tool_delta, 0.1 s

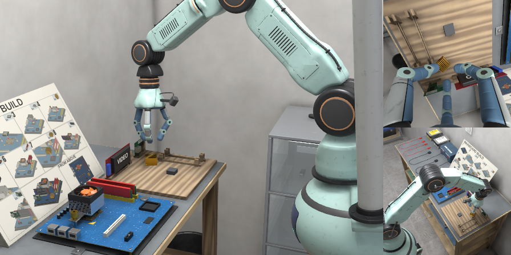R -120 506 1386, 2 99 -15, -91 -4 -41, 34, tips 0 -26 145, 21 12 144, -21 12 144. Base. Camera 605, 0 32 95, 100 0 0

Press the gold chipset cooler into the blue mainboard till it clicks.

R493499502501496469514t500494502i507504503m493504503
